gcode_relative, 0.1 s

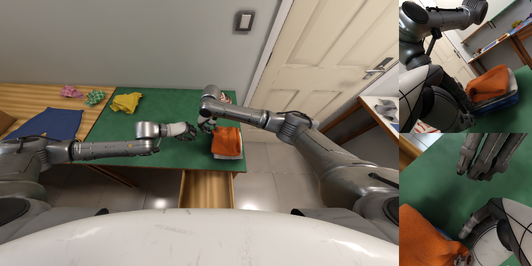R 560 -70 879, -2 -56 -83, 3 83 -56, 28, tips 15 29 134, 25 73 136, 7 73 135, -11 73 131. L 487 43 910, 14 -45 -88, -27 84 -47, 4, tips 17 -40 135, 25 -60 135, 7 -61 135, -11 -61 131. Base. Head 0 56. Camera 127 1 1498, 56 0 -83, 0 -100 0

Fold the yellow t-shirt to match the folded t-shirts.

T1 G91 G1 X0.8 Y3.5 Z5.4 A1.5 B0.1 C-0.5 S28.6
T2 G91 G1 X0.1 Y0.3 Z-0.1 A0.0 B0.0 C0.0 S3.8
